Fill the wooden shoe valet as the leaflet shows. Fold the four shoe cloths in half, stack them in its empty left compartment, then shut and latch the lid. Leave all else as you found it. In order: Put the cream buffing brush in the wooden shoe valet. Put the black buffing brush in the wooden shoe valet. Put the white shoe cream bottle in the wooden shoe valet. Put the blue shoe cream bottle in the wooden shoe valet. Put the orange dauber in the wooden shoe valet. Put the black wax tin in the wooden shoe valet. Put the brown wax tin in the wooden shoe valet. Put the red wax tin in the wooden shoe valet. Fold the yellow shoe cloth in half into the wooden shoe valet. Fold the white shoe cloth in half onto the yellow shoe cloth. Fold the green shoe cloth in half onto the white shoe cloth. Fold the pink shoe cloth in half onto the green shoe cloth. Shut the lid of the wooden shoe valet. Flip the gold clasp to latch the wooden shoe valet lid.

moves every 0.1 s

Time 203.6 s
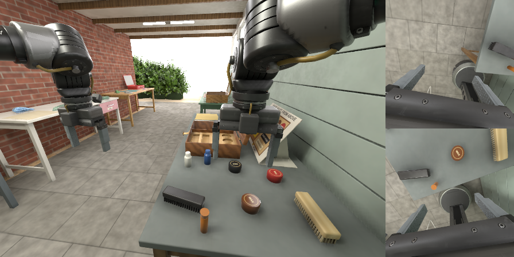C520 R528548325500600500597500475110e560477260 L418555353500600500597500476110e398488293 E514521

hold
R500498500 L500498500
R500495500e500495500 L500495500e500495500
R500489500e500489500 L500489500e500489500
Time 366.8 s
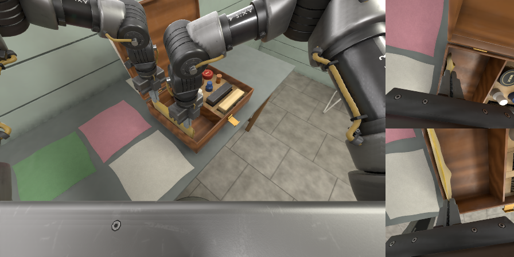C557 R494614328500600500570500572002e550519327 L460614361500600500569500572003e416517327 E500557

hold
hold
R501502500 L501502500500499499500
R501504500501499501500 L501504500
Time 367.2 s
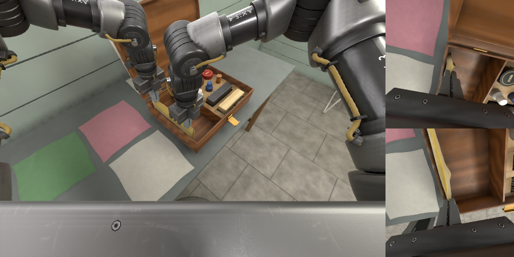C557 R495614328500600500569500572002e550520328 L460614361500600500569500573003e416517327 E500557

R502507501 L502507501
R503509501 L503508502
R504509502 L504509503
R505508504 L505509504
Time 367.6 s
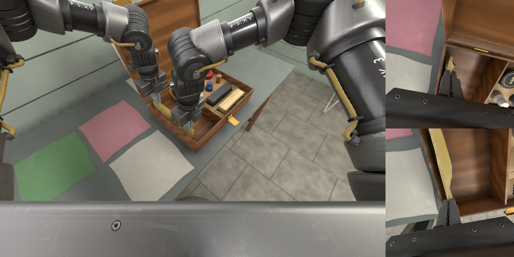C557 R496618328500600500569500573002e552522328 L462618361501600500569500573003e417519328 E500557

R506507506 L506508505
R507507507 L507507507
R507506507 L507506507
R507506507 L507506507500501500500
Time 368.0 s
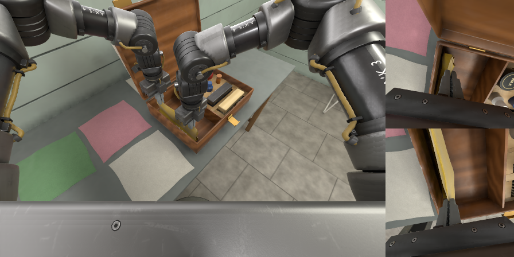C557 R498620331500600500569500573002e554524329 L464620364500600500569500573003e421522329 E500557

R507507507 L507506507
R507507507e503503501 L507506507
R507508507e503503501 L507508507
R508508508 L507509508
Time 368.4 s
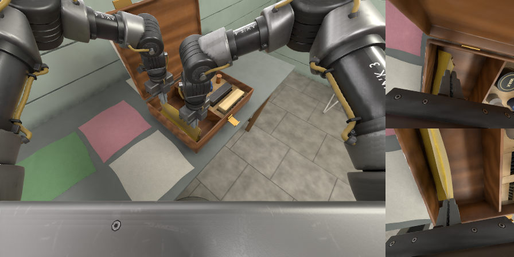C557 R501624334500600500569500572002e556526330 L467624367501600500569500572003e425525330 E500557

R508509508 L507510508
R508510508 L508510508
R507511508 L508510508
R507511508 L508510508
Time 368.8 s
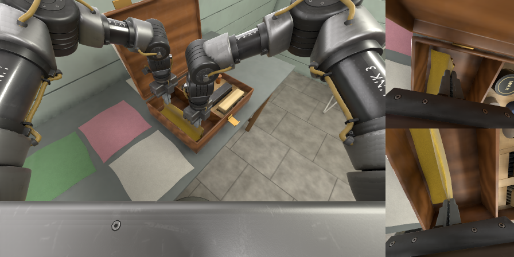C557 R504628337500600500569500572002e558529331 L470628370500600500569500572003e430529332 E500557

R507510507 L507511508
R508510507 L507511508
R508511508 L508511508
R508511508 L507511507
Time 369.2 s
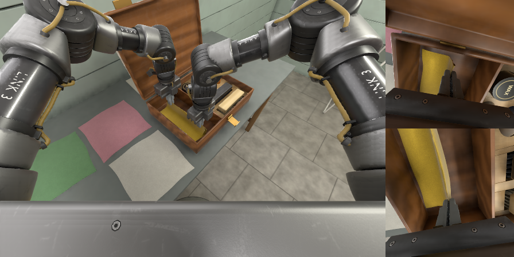C557 R508633341500600500569500572002e560532332 L474633374501600500569500572003e435533333 E500557

R507511507 L507511507
R507511507 L507511507
R507512507 L507511507
R507511507 L507510508
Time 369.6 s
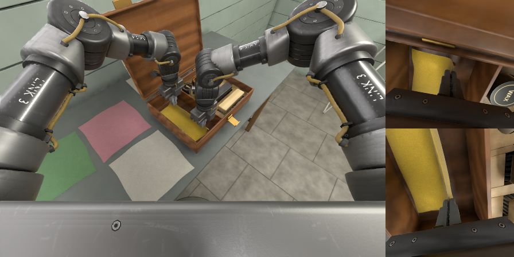C557 R511637344500600500569500573002e562536332 L476637377501600500569500572003e440538333 E500557

R506509507 L507509507
R506508506 L506508506
R506507505 L505507505
R505507505e500501500 L505507505
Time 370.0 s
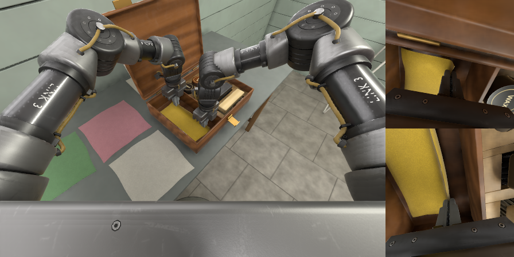C557 R513640346500600500569500572002e564538333 L479641379501600500569500572003e445542333 E500557

R504506504e499501500 L504506504
R502506503 L503505503
hold
L500501501
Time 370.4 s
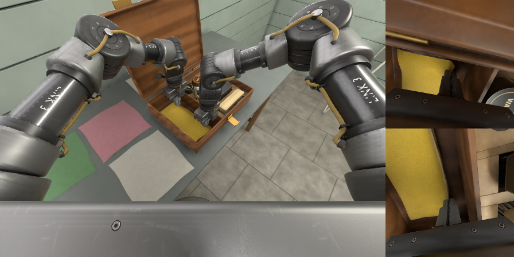C557 R514642348500600500569500573002e563538332 L480642380500600500569500572003e448544333 E500557

R499500499
hold
hold
R500501500500500500520 L500500500500500500520
hold
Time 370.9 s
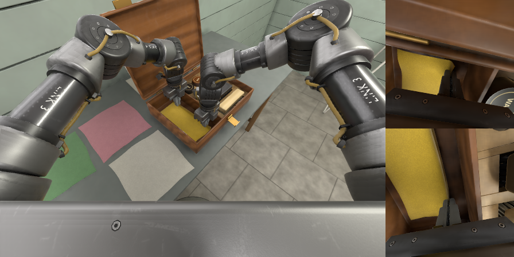C557 R514642348500600500569500573002e564539333 L480642380500600500569500572003e448544333 E500557

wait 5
L500500500
hold
hold
hold
